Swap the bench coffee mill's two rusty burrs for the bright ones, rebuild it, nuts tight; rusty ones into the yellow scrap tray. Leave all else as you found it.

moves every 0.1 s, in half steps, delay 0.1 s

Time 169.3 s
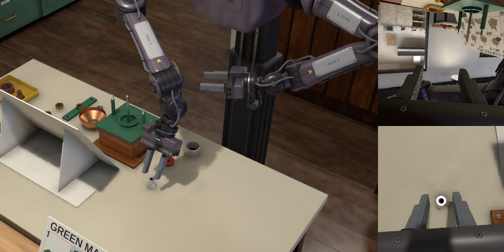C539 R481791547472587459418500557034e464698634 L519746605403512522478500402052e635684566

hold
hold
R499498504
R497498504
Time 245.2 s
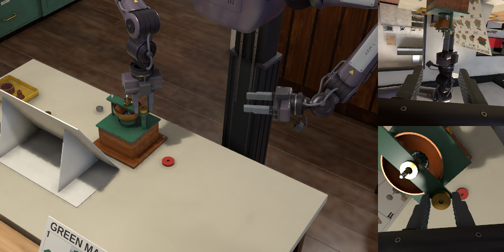C539 R474762587500600499596500529039e441666649 L550746579403512522478500402052e649665584

hold
hold
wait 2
R495470505e504468503
R486442510500492500500e500444514
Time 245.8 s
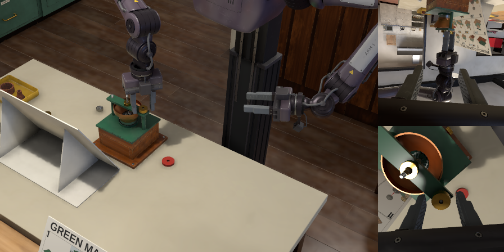C539 R474762587500600500596500529044e441666648 L550746579403512522478500402052e649665584

R458442524500460500500e489446533
R429462540500428500500e478456549
R412490547500412500500e471474556
R406512548500406500500e472494552
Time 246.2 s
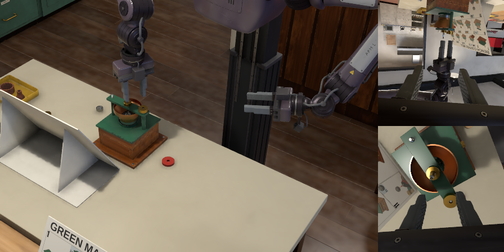C539 R466752592500600500584500555044e439655656 L550746579403512522478500402052e649665584

R405528550502402500500e477498547
R405536550500400500500e481498544
R407540551500400500500e484498538
R407546551500400502500e487502530
